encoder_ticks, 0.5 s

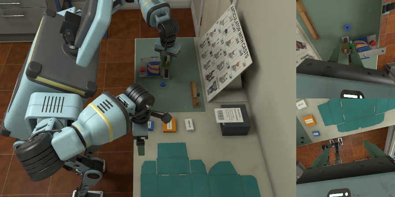R joints 25 128 28 119 132 -87 40, 375 -328 278, 0 0 -100, 0 -100 0, 110. L joints 140 42 -106 107 -77 83 125, 498 194 112, 0 0 -100, -89 46 0, 33. Torso joints 343. Base. Camera 397 -911 1206, 0 63 -78, 100 -2 -1
2337,3499,2367,3406,3546,1060,2500,110,3644,2524,842,3264,1166,2991,3472,33,343,0,0,2048

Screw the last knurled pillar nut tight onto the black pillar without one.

2338,3499,2368,3405,3547,1059,2500,110,3664,2519,818,3267,1176,2975,3797,0,343,0,0,2048
